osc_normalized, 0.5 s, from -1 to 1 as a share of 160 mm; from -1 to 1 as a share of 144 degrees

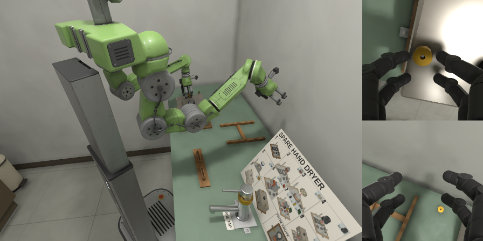R 625 -368 318, 68 -15 -71, -21 -98 0, 54, tips 18 -35 147, 18 35 146, -18 35 146, -18 -35 147. L 580 239 130, 0 0 -100, -38 -93 0, 34, tips 19 25 147, 18 -25 146, -18 -25 147, -18 25 147. Base. Camera -230 -743 807, 49 65 -58, 76 -64 -8

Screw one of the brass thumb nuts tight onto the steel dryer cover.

[0.000, 0.000, 0.000, 0.000, 0.000, 0.000, 0.14, 0.000, 0.000, 0.000, 0.000, 0.000, 0.000, 0.000, 0.000, 0.000, 0.000, 0.000, 0.000, -0.008, -0.048, -0.012, -0.001, 0.000, 0.173, 0.46, 0.000, 0.000, 0.000, 0.000, 0.000, 0.000, 0.000, 0.000, 0.000, 0.000, 0.000, 0.000, 0.000, 0.000, 0.000]
